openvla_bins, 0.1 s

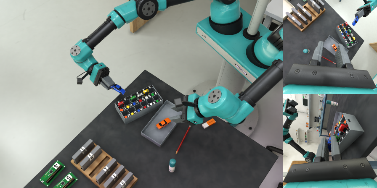R -144 -40 1475, 68 67 -30, -36 65 67, 11. L 125 71 1158, -69 24 68, 12 -89 44, 33. Camera 1332, -3 -54 -84

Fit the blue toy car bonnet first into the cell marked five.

131 126 122 121 105 131 0 128 128 128 128 128 128 91
